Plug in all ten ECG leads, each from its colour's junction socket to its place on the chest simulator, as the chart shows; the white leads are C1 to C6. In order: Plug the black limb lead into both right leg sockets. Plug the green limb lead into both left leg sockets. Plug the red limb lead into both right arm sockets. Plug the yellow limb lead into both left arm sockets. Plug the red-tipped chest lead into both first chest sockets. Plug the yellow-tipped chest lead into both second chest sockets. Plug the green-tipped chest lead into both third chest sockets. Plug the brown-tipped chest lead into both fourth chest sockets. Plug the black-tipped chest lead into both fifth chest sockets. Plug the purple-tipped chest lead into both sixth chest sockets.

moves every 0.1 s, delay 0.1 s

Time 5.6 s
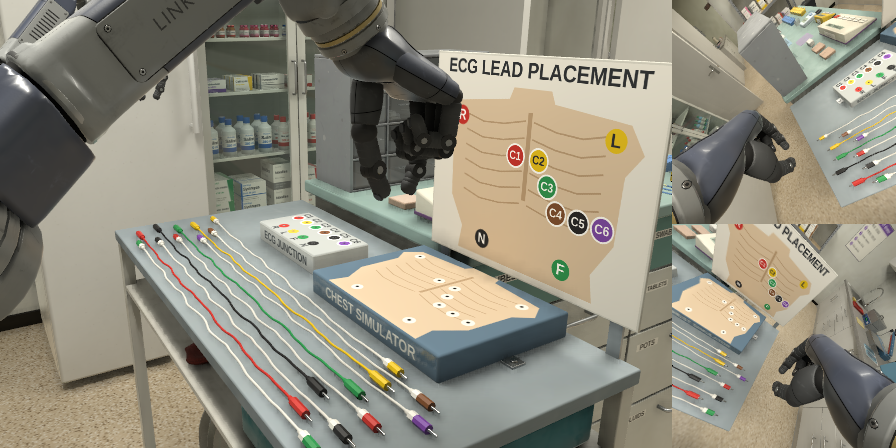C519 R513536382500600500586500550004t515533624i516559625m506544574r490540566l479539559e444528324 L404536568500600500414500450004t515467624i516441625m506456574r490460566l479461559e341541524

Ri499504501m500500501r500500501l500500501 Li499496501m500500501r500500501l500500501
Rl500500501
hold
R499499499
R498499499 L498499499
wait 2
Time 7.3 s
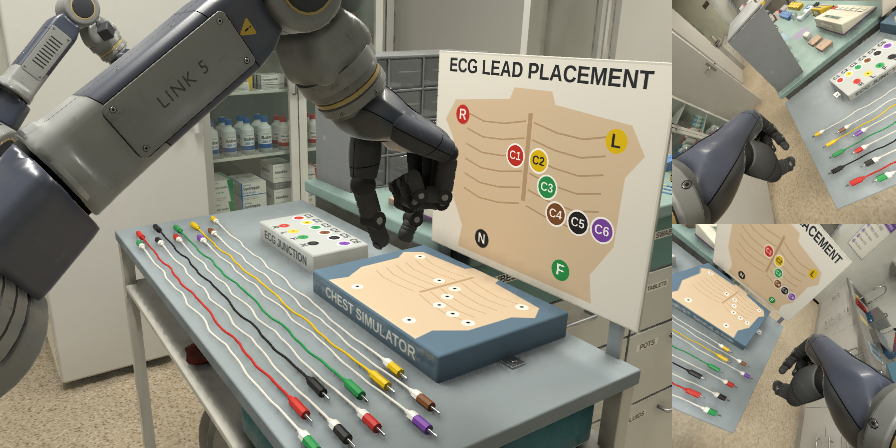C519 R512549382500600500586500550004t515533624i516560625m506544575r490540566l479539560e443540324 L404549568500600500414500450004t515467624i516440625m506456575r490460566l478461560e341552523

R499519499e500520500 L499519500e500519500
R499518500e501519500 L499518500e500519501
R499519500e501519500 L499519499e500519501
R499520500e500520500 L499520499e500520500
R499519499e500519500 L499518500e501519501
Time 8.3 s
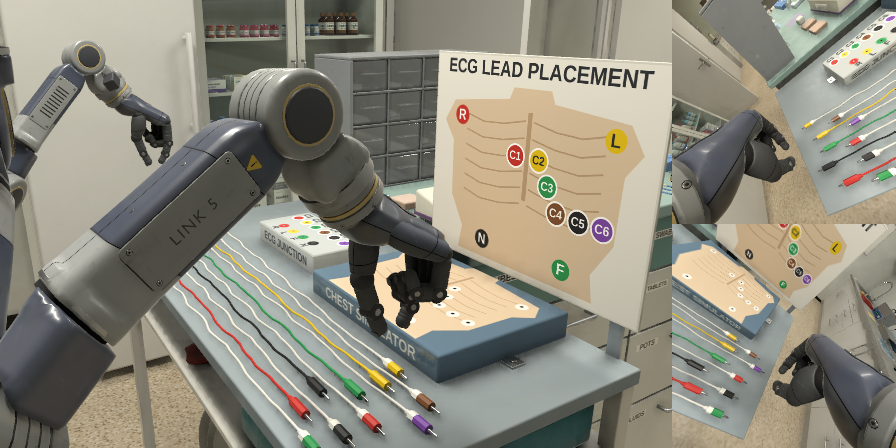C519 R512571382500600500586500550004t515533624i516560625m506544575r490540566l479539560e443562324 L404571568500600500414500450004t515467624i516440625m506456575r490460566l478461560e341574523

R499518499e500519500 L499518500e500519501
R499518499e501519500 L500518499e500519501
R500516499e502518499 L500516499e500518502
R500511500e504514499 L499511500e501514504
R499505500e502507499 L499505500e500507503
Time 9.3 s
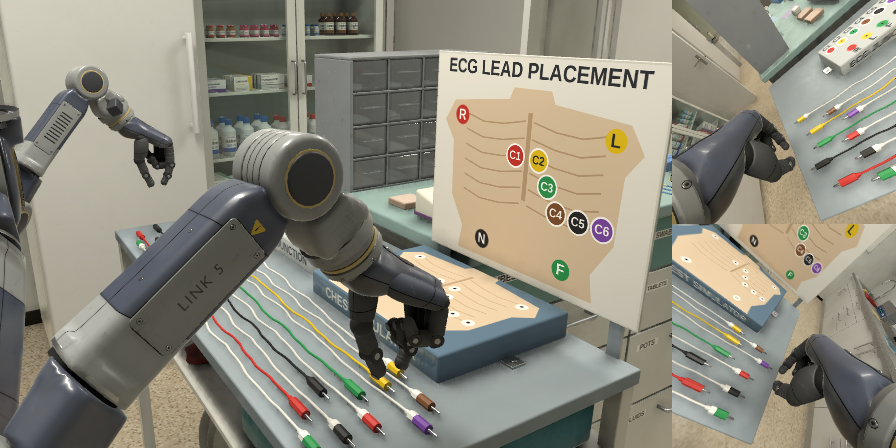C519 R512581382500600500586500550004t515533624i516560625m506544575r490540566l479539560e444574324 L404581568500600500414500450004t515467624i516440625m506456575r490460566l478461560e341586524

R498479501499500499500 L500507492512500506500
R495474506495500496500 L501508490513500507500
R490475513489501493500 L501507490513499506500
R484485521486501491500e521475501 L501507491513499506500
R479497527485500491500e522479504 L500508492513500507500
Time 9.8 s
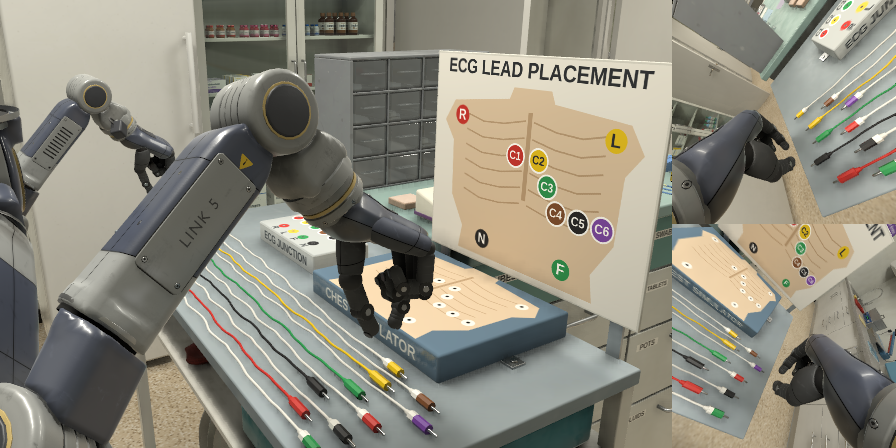C519 R510571386508599488587499550004t515533624i516560625m506544575r490540566l479539560e451566323 L405585564489597521414502449004t515467624i516440625m506456575r490460566l478461560e340590520

R478505529485500491500e527481511 L500509492513500507500
R478507529486501491500e533479519 L501509492513500507500
R478509529486501491500e537468523 L502508492514500507500
R479512528486500491500e539456531 L501509492514499507500
R480517526486500491500e539455541 L500510492513499506500
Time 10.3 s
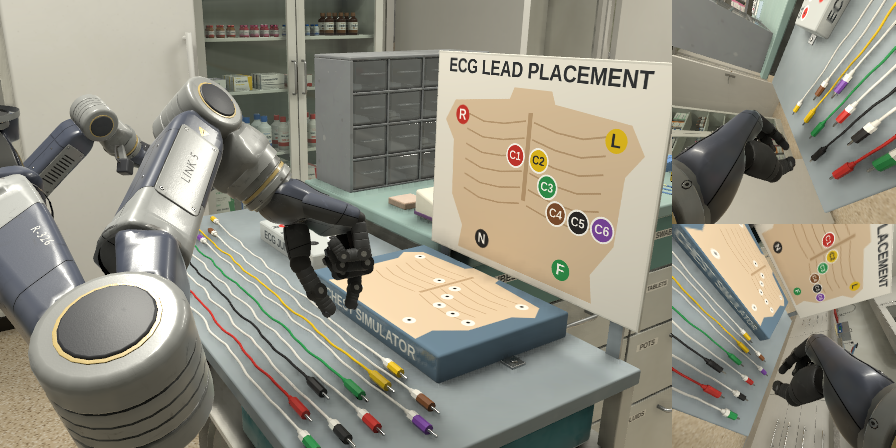C519 R499574401524589461587498549004t515533624i516560625m506544575r490540566l479539560e467552331 L405589561476586545414503449004t515467624i516440625m506456575r490460566l478461560e340596512

R482522523486501491500e537461553 L500510493513500506500e499507486
R486527519486501491500e532469560 L500509494513500507500e499511477
R489531514486501491500e525480563 L500511495513500507500e500512471
R492533510486500491500e518487563 L501510494513500507500
R495534506486500491500e511491564 L500511495513499506500
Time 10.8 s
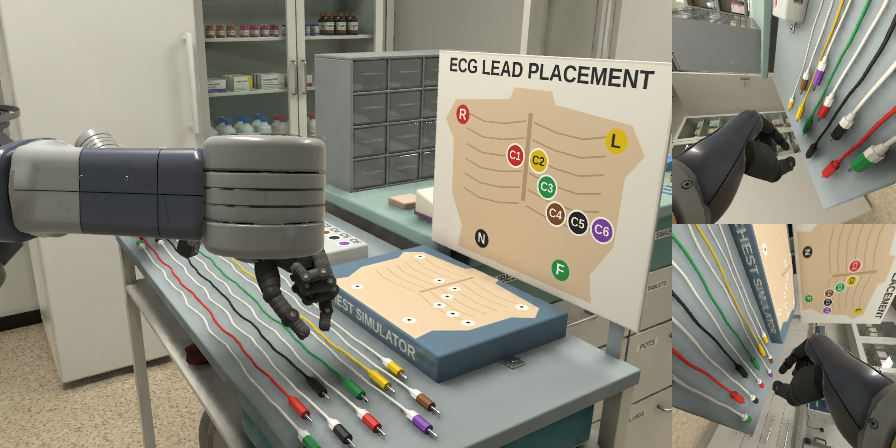C519 R492587411538569439587495549004t515533624i516560625m506544575r490540566l479539560e485533360 L405594559466569564414504450004t515467624i516440625m506456575r490460566l478461560e339603500

R497529503490501494500e505499548 L500511497510499505500
R498522501495500497500e501506527 L499512498506500503500
R499513499498500499500e500505512 L499507498503500502500
L499502498501500501500
R499500499
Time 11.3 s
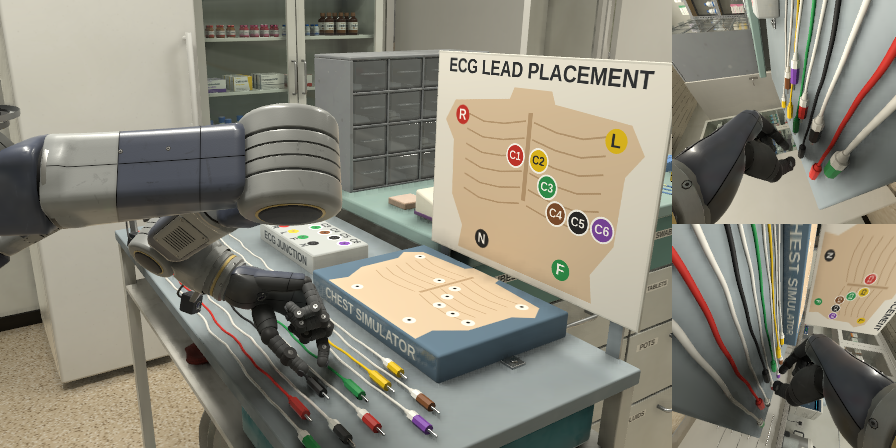C519 R491599412544557430587494550004t515533624i516560625m506544575r490540566l479539560e488533381 L405599558461557572414505450004t515467624i516440625m506456575r490460566l478461560e335603493

hold
hold
R499505500 L500505500
R499510499 L500510500e494497504
R499512499500499500500 L500512500500499499500e492495508
R499511499 L499511500e493495508
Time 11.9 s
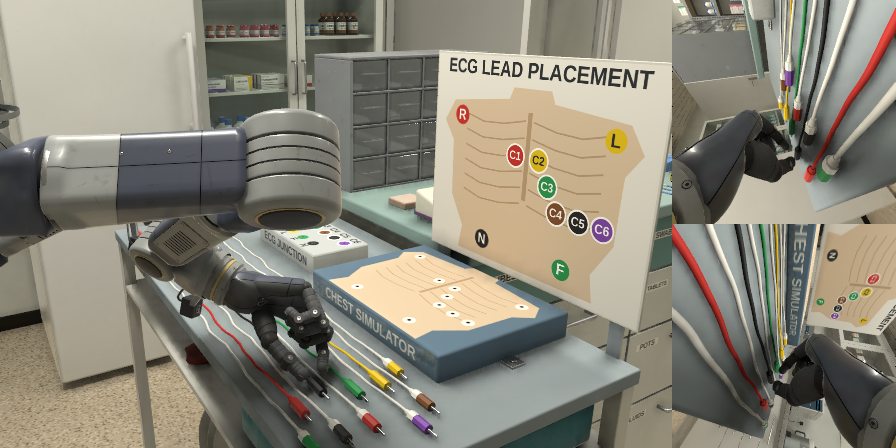C519 R491601412543558431587495550004t515533624i516560625m506544575r490540566l479539560e488534382 L406601558461557572414505450004t515467624i516440625m506456575r490460566l478461560e333603494

R499508499 L499509499e494495507
R499506499 L499506499e495495507
Le498496505
R500503500
R500503500500500501500
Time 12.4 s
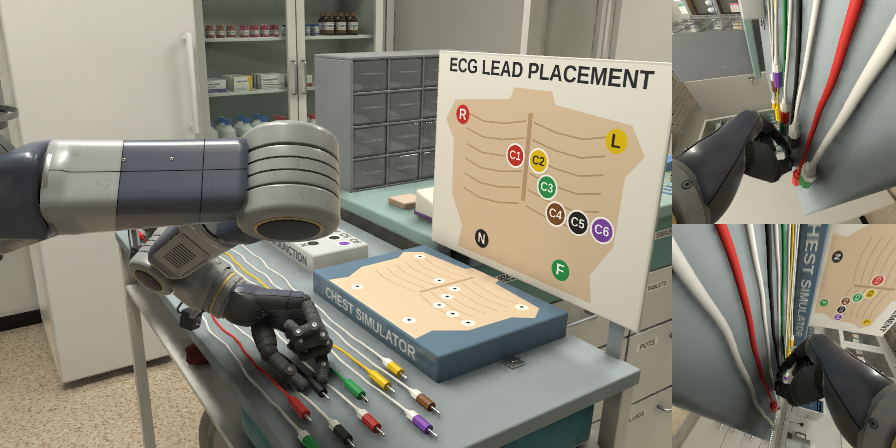C519 R491605412544557431586494550004t513533624i515561625m506544575r490540566l479539560e488537383 L405605558461557572414506449003t513466624i516439625m506456575r490460566l478461560e330600498

Rt503499501 Lt503502501
Ri500501501 Lt504502501i500499501
Rt502505500i500496500 Lt503496501i501503501
R500502499t502506500 Lt502495500i500504500e499498504
R500501499t502506500i501494500 Lt502494500i501506500
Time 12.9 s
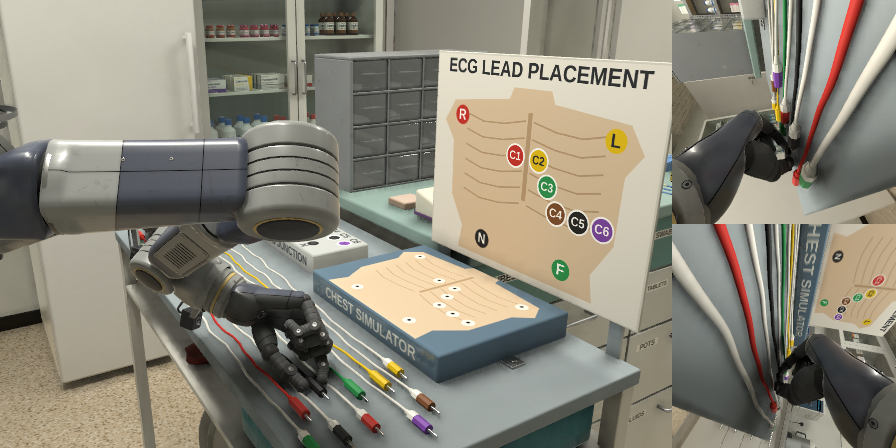C519 R491605412544557431586495550004t513534625i515560626m506544575r490540566l479539560e488537383 L406605558461557572414506449003t513466625i516440626m506456575r490460566l478461560e330600498

Rt501502499i500497499 Lt502497499i500504499e499497505
Rt502508498i502491498m500500498r500500498l500500499 L499501500t502493498i501507498m500500499r500500499l501500499
Rt502513496i502487496m500500497r500500497l501500497 Lt503489496i502511496m500500497r500500497l501500497
Rm500500497 Lt503488496i502512495
Rm500500497r500500497l501501497 Li502512496m500500497r500500497l501500497
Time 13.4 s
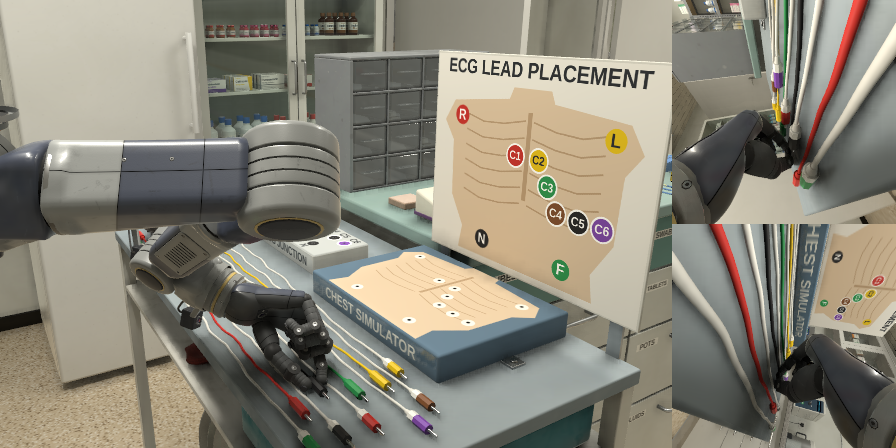C519 R491605412544557431586494550000t514537625i516559626m506544573r490540565l479539558e488537383 L406605558461557572414506449000t513464624i516441626m506456573r490460565l479461559e329599500

Rm500500497r500500497 Lm500500497r500500497l501499497
Rm500500497r500500497l500500498 Lm500500497r500500497
Rm500500497r500500497l500500498
R499495500501500501500 L500495498499500500500m500500497r500500497l500500498e502498506
R498486502502500502500m500500497r500501497l500501498e500484497 L501485496497500500500e505494516
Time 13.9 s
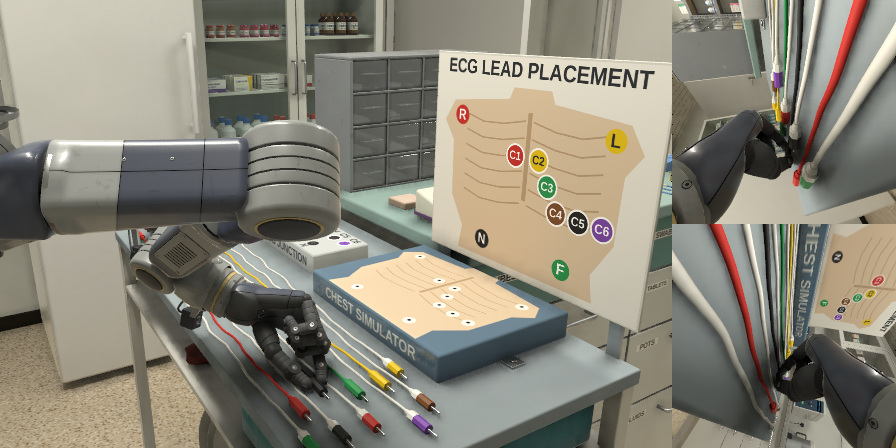C519 R491605412544557431586494550000t514537625i516559626m506544568r490540560l479540555e488537383 L406605558461557572414506449000t514463624i516442626m506456569r490460561l479460555e329599500

R497475505507500504500t502510497i502490497m500500497l500501498e498467493 L507474490493500497500t501492498i502510497m500500497r500499497l500500498e518498518
R497469509512500507500t501507498i501493498m500500497e495454485 L515469482488501494500t501495499i501507498m500500497r499499499l500499499e534504518
R497469512515500510500m500500499r499501500e492458475 L520469476485501492500m500500499r499498500l500499500e543502524
R497471514516499510500m500500501r499501501l500500501e491472468 L523470472484501492500t501493498m500500501r499499501l500500501e547494531
R498472516516499510500i501492498m500500502l500500502e493493464 L525471471484501492500i501506498r500499501e548487533
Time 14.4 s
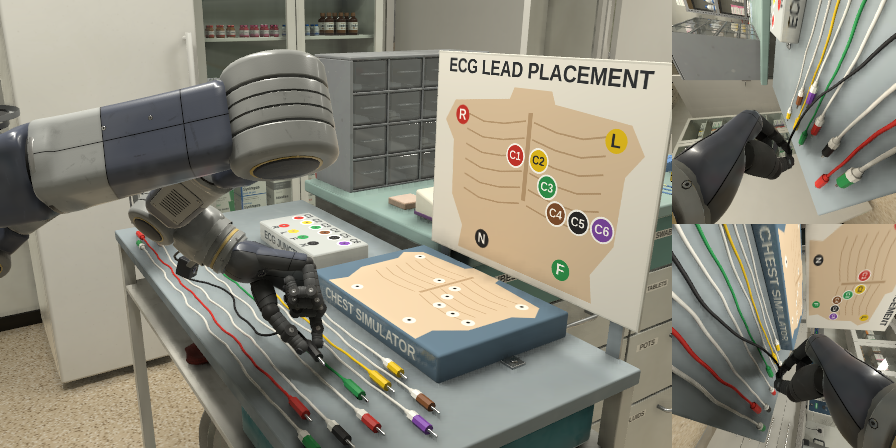C519 R490592417537572442587496550000t514537625i516559626m506544565r490541558l479541552e486519376 L412593551467571562414504449001t514465625i516442626m506456565r490459558l479459552e342598510

R499472516516500510500t501507498i501493498r500500501e495507464 L526472471484501492500r500500501l500500501e548482530
R500474515514500509500t501508498i501491497r500500501e496514470 L525474474485502492500m500500501r500500501e541478528
R501478514513499507500e497513478 L522477477486502493500e522462537
R501480514512500507500t502510497i502490497m500500499r500500499l501500499 L519479479487501493500l501500501e511453539
R503479517513500508500t501508498i501494498 L523479479486500493500t500492498i501508498l501500500e515458530
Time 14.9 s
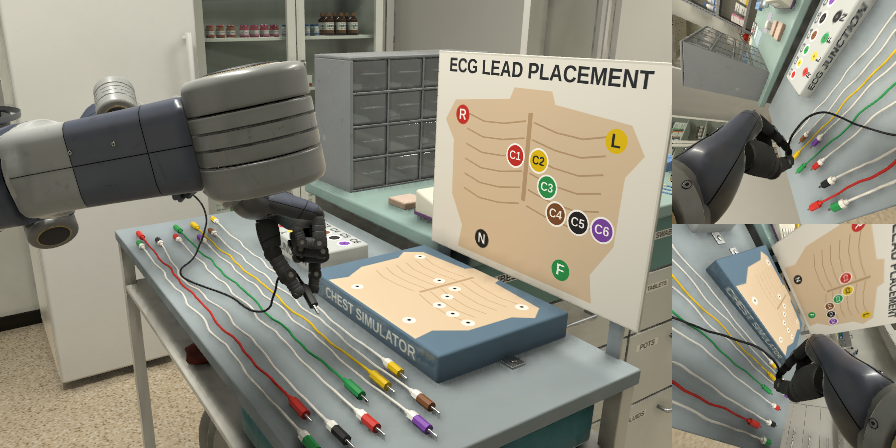C519 R489579427524591465587497550000t514536625i516558626m506544567r490542559l478541554e483521359 L426579535481590539413502451000t514464625i516442626m506456567r490458559l478459554e363586528

R505479520515499509500m500500501r501500500 L530479478484501492500t500491497i501509497m500500499r500500499e520465520
R509482522516499510500r500500501l500500501 L535481479483502491500t501490497i502510497m500500498r500499498l500500499e517468515
R512485523516500510500t501507498i501493498 L538485481483501491500t502489497i502511496m500500497l500499498e513471512
R514488523516500509500 L541488485483501492500t502488496i502512496r500499498e511475509
R516491524516500509500 L542491489483501491500m500499498r500499498l500499498e513488502
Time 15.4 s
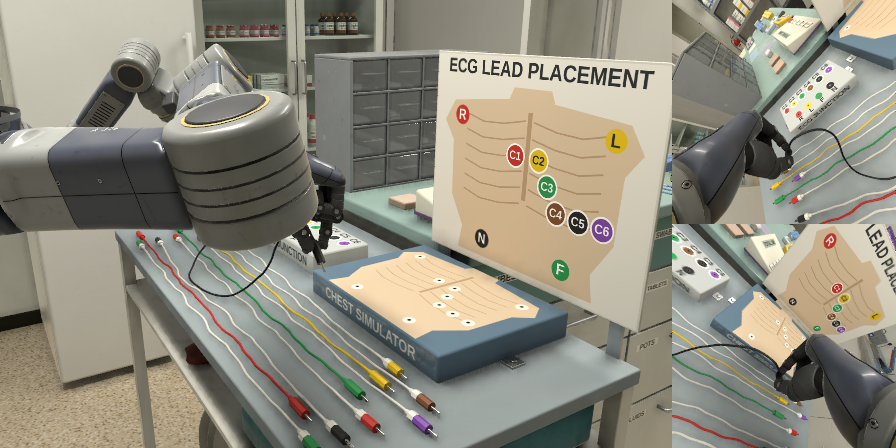C519 R492569439506599492587498550000t514537625i516559626m506544567r490542559l478541554e482527353 L444569523495599511412501452000t513464625i516442626m507456565r490458558l478459553e373565540

R518495524516500509500i501492498 L544495492483501491500
R519497523516499509500 L545498495483502491500
R520499523516499509500t501508498 L545500496483502491500
R519502522516500510500t501509497i501491497m500500499 L545501496484501490500
R517510520516500509500t502510497i502490497m500500498r500500499l500500499e498529503 L544506497484501490500
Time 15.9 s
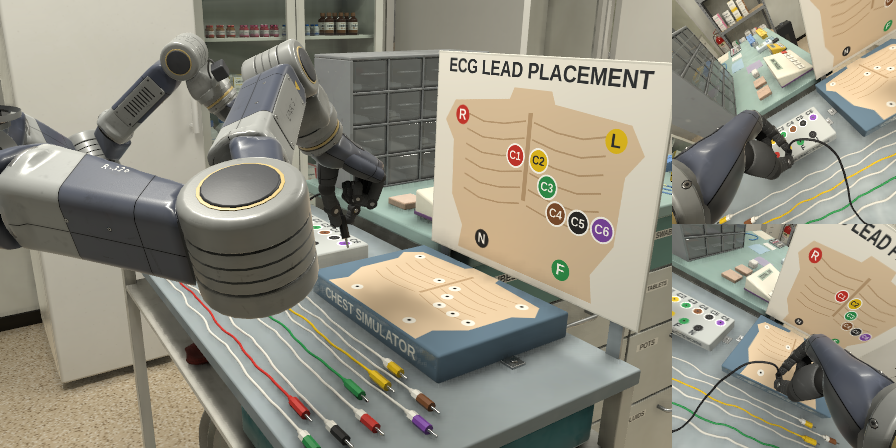C519 R502566454488597522587499550000t514537625i516559626m506544567r490542560l478541554e483540353 L470566517510597478411498455000t513464624i516442626m507455563r490457556l478458551e383565537

R514518517516500509500t502511496i502489496m500500497r500501498l500500498e494535499 L540513497484501491500
R507526509515500509500t502512496i502488496r500501497l500501498e489540495 L527528497485500491500
R501531502514500508500t502513496m500500498l500501498e484542491 L512539497486500492500
R497529499509500504500r500501498e485533492 L501537499492500495500
R496523498t501509497i501491497e490519496 L497528500498500497500t502490497i502510496m500500499
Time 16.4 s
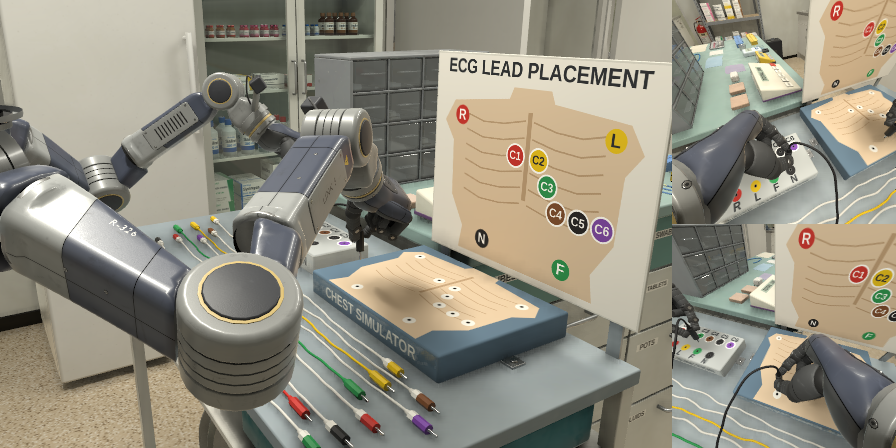C519 R508577462472583548586501551000t514537625i516558626m507544564r490542557l478542552e478560352 L488576513523583450410499457000t513464624i516442626m507455563r490457556l478458551e386577529

R497513498t501508498i501492498 L497515499t501491498i501509497e496512492
Rt501507498i501493498m500500501r500499502l501499501 Lt501494499i500506498m500501501r500501501l501501501
R499500500m500500503r500499503l501499502 Lm500501503r500501502l501501502
Rr500499503l501499503 L499500500r500501502
Lt502493498m500500503r500501502l500501502
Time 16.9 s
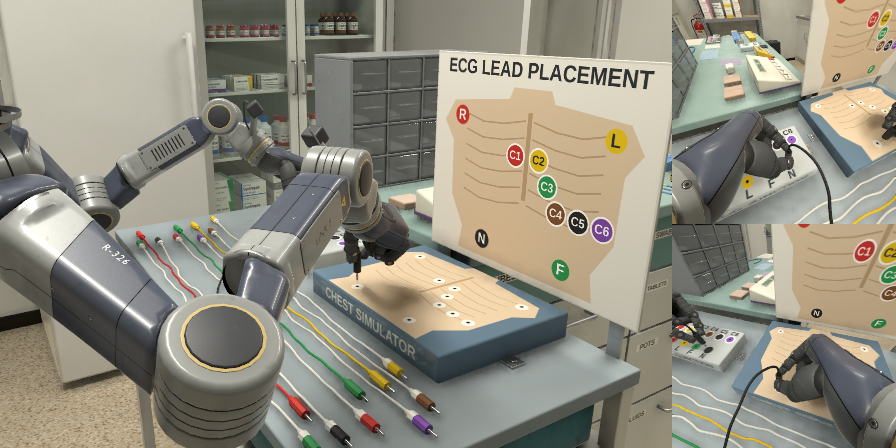C519 R507584462471582550586500550000t514536625i516558626m507544565r490542558l478541552e476565351 L488583513525582448410500457000t513464625i516442626m507456564r490458557l479459552e383583526

hold
hold
hold
R499503499501500500500 L500503500498500504500
R500505499503500500500 L501506500496500506500
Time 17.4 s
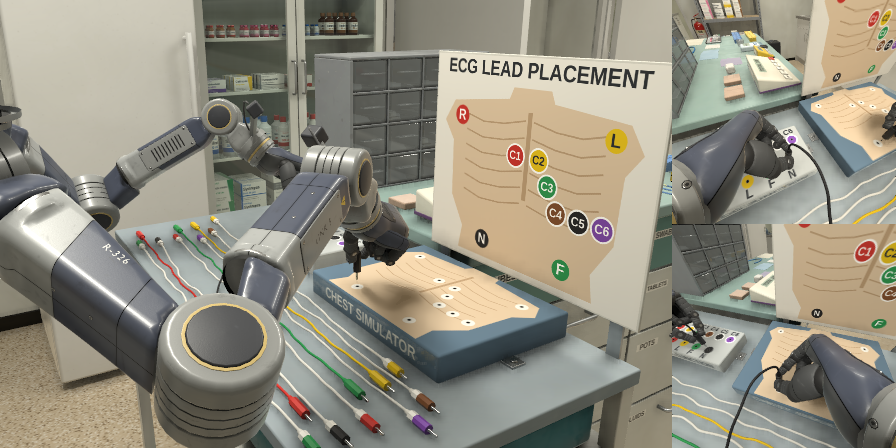C519 R507584462471582550586500550000t514536625i516558626m507544567r490542560l479541554e476565351 L488584513525582448410500457000t514464625i516442626m507456567r490459559l478460554e383583526

R500506499 L501506500497500504500
R499505499 L499505500
R498504499 L498504500
R499503500 L499503500500500500500
R499502500 L499502500
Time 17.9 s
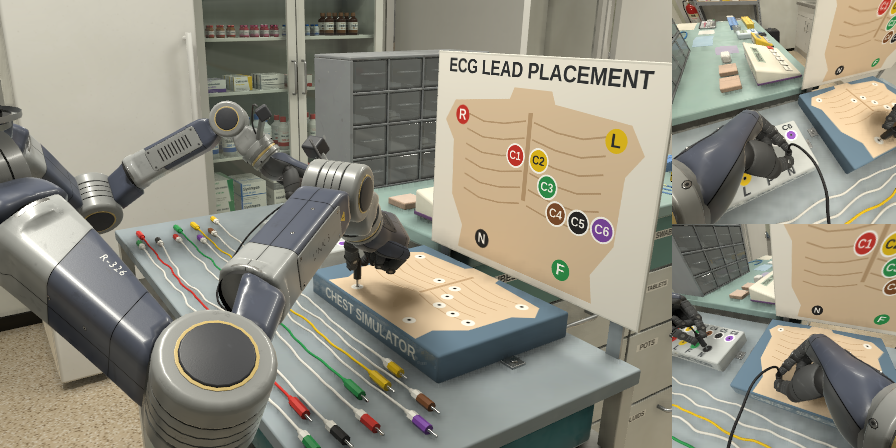C519 R507587462471580552586499550000t514536625i516558626m507544567r490542560l479541554e474568350 L488587513520581445410493457000t514464625i516442626m507456567r490459559l478460554e385582526

L499502499
R499501499
hold
Lt501492498i501507498
Rt501508498m500499501 Lt501491498i502508498
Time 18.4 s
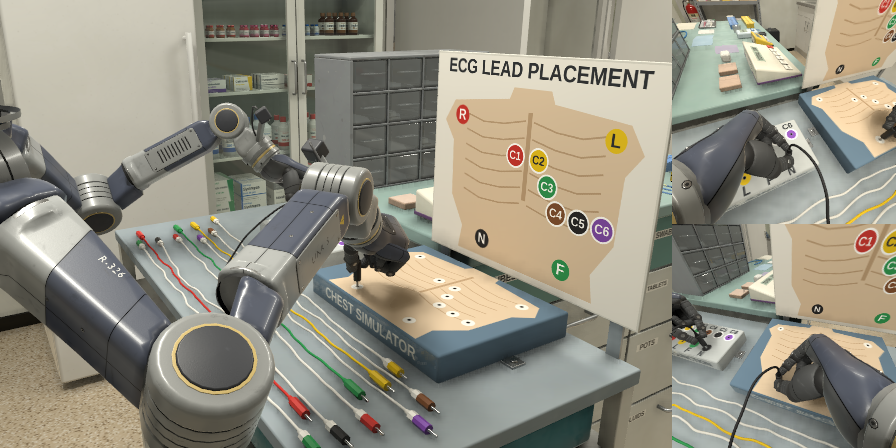C519 R507587462471580552586498550000t514537625i516558626m507544567r490542560l479541554e473569350 L488588513520581445410493457000t514464625i516442626m507456567r490459559l478460554e385582526

Rt501509497i502491497 Lt501490497i502509497m500500499r500499499l500499499
Rt501511497i502490497m500500499r500500499l500500499 Lt501489497i502510497m500500498r500499498
Rt501513496i502488496m500501498r500500498l500501498 Lt501486495i501513495m500500497l500499498
Rm500500497 Lt502482493i502517493r499499498
R499501500t502515495i502486495m500500497r500501498l500501498 Lt503481493i503518493
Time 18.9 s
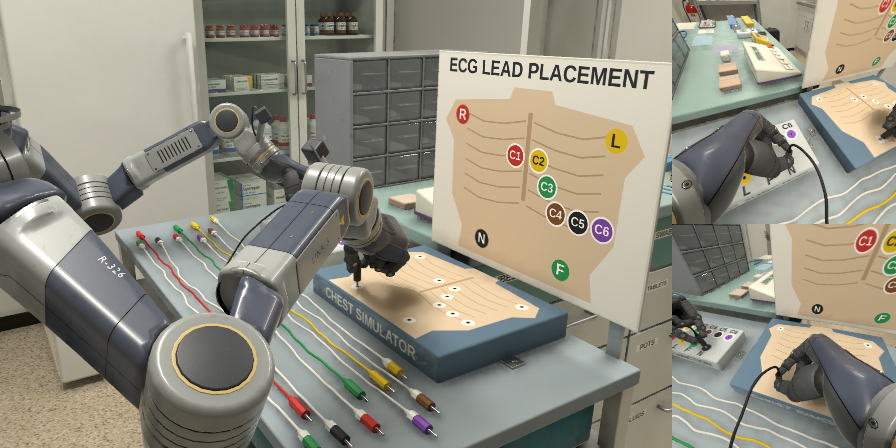C519 R507587462471580552586498550000t514537625i516558626m507544566r490542559l478541553e473569350 L488588513520581445410493457000t513464625i517442626m507456565r490458558l478459553e385582526

R499502500t502516494i502484494 L499502500m500499499
R499503500t502518493i503482493m500501499r499501498 L499503500t503484494i502515494m500499499r500500499l500499499
R499504500t502519493i503481493m500501499 L499503500t503486495i500513495
R500504500 L500504500t503484494i500515494m500500499
R500505500 L500505500t503482494i502517494
